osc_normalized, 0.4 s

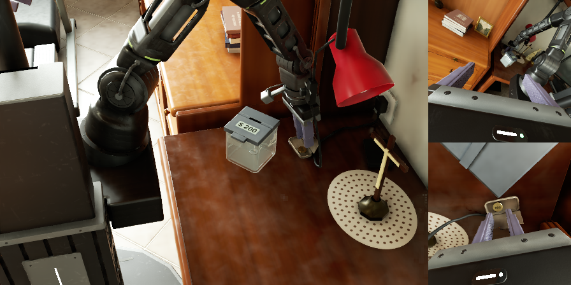R 91 -628 42, 0 -19 -98, 98 18 -3, 29. L 422 37 344, -29 -88 -37, -92 16 36, 110. Camera -902 -195 1008, 72 -14 -68, -20 -98 -2

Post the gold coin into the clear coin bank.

[-0.010, 0.010, -0.049, -0.133, -0.040, -0.013, 0.47, 0.000, 0.000, 0.000, 0.000, 0.000, 0.000, -1.00]
